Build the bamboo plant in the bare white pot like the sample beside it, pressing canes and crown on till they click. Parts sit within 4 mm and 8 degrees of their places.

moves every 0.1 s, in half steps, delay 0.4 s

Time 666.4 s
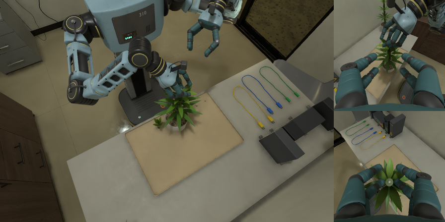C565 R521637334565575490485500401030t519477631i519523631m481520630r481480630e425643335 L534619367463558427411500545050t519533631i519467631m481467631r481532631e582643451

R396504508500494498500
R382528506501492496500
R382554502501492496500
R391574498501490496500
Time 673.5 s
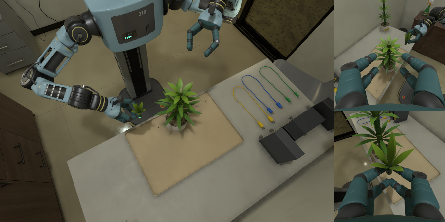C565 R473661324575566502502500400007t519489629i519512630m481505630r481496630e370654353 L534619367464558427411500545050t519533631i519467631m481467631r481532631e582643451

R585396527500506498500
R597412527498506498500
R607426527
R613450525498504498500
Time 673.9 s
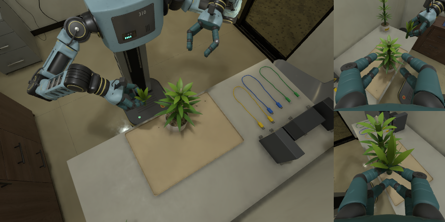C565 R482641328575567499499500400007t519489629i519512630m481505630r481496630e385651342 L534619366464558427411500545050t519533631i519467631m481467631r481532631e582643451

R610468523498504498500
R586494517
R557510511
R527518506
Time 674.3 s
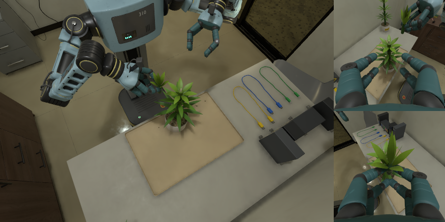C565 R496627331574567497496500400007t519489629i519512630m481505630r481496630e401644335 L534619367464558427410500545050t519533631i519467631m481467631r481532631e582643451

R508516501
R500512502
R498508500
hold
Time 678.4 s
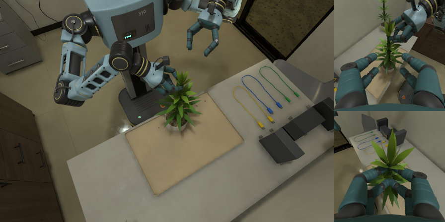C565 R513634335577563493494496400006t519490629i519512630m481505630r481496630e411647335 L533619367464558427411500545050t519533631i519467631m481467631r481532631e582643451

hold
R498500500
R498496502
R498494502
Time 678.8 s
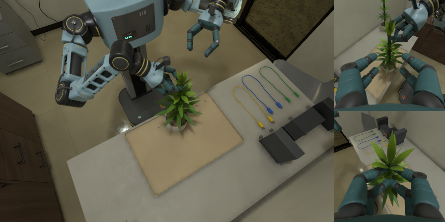C565 R513633335576564493494496400007t519490629i519512630m481505630r481496630e412647334 L534619367463558427411500545050t519533631i519467631m481467631r481532631e582643451

R498496502
hold
hold
Rt500524486i500463474m500466472r500534472
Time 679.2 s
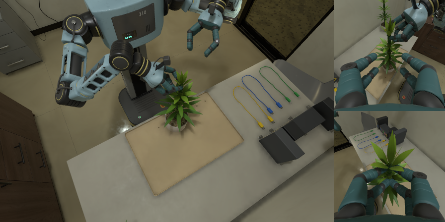C565 R513633335576565493494496400007t518489629i519512630m481505630r481496630e413646334 L534619367463558427411500545050t519533631i519467631m481467631r481532631e582643451

R498498502t500509496i500486494m500487493r500513493
Rt500499500i500501500m500501500r500499500
Rt500497500i500503500m500503500r500497500
Rt500496500i500504500m500505500r500495500
R496498501t500482501i500517500m500521501r500479501
R490492502t500478501i500520500m500524501r500476501
R481484503t500485501i500514500m500520500r500480500
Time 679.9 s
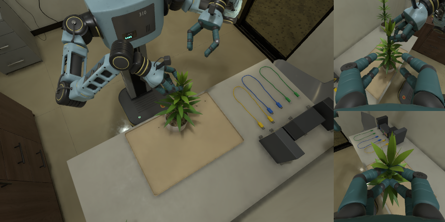C565 R513633335576565493494497400011t518487630i519515631m481507630r481494630e413646334 L534619367463558427411500545050t519533631i519467631m481467631r481532631e582643451

R469470505r500489500
R456458507
R442442509m500502500
R432434510
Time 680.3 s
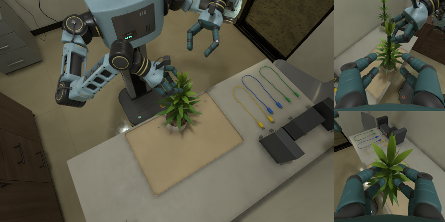C565 R513632335576565493494497400045t518469631i519530631m481525632r481475632e412646334 L534619367463558427411500545050t519533631i519467631m481467631r481532631e582643451

R430432509m500501500r500499500
R434436508
R446448508
R461462506
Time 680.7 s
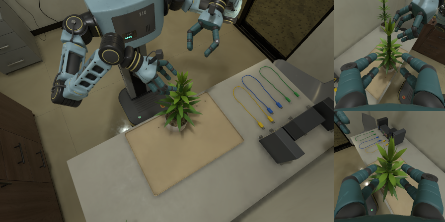C565 R505625336576565493494496400050t518467631i519533631m481532631r481468631e408642334 L534619367463558427411500545050t519533631i519467631m481467631r481532631e582643451

R477478505
hold
hold
hold
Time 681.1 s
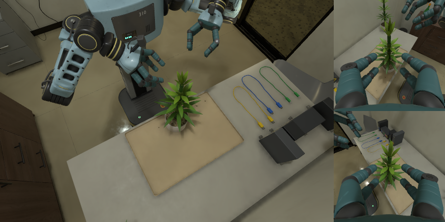C565 R495615337576564493494496400050t518467631i519533631m481533631r481467631e404638333 L534619367463558427411500545050t519533631i519467631m481467631r481532631e582643451

hold
hold
hold
hold
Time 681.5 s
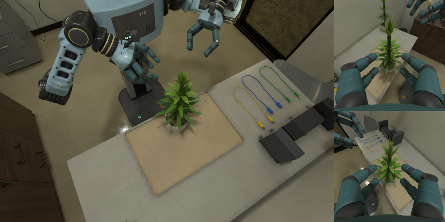C565 R493613337576565493494497400050t518467631i519533631m481533631r481467631e403636333 L534619367463558427411500545050t519533631i519467631m481467631r481532631e582643451

hold
hold
hold
hold
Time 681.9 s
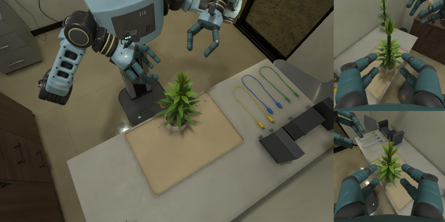C565 R493613337576565493494497400050t518467631i519533631m481533631r481467631e404636333 L534619367464558427411500545050t519533631i519467631m481467631r481532631e582643451

hold
hold
hold
hold
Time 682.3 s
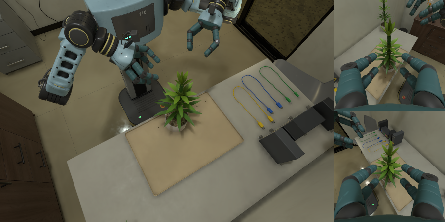C565 R493613337576565493494497400050t518467631i519533631m481533631r481467631e404636333 L534619367464558427411500545050t519533631i519467631m481467631r481532631e582643451

done
